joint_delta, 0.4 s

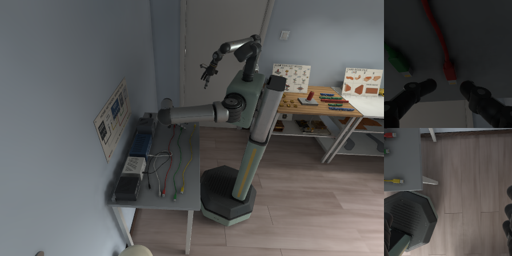R joints -9 118 33 141 -64 21 -133, 411 -276 309, 30 13 -95, 43 -91 0, 126, tips 0 -75 145, 23 74 147, 0 74 147, -23 74 147. L joints 84 32 -105 97 -47 1 -19, 538 23 39, 7 -45 -89, 99 14 1, 26, tips 0 23 145, 23 -101 131, 0 -21 147, -23 -103 129. Torso joints 680. Base. Camera -70 1124 1016, 29 -72 -63, -91 -41 5

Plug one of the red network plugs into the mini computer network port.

L489495495492507488497492t500498500i500498498m500501500r500499500 B500500500
